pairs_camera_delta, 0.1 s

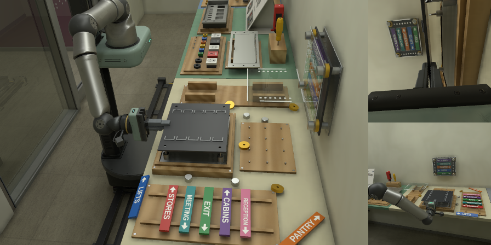R -57 8 1213, 98 1 -18, 9 81 58, 5. Base. Camera 786, -7 -81 -59

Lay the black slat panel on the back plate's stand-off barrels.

position x=+0 y=+4 z=+3 rotation rx=-0.2 ry=+0.3 rz=-0.5 grip=-5 | base forward=+0 left=+0 turn_left=+0.0
